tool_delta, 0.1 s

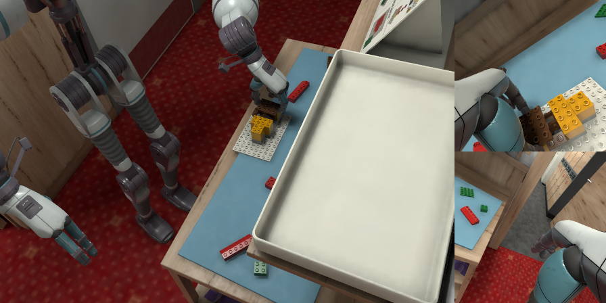R -463 847 413, 1 100 0, 79 -1 -61, 119, tips 21 -14 152, 30 130 154, 6 130 155. L 14 1009 911, -8 100 4, -90 -9 43, 36, tips 22 -19 153, 21 -97 155, 9 -53 89. Base. Camera 1096, -10 80 59, 99 12 0

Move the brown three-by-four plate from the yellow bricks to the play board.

R500500500t500500500i500500500 L500499500493500500485t502472495i504528495m500500496 B500500500
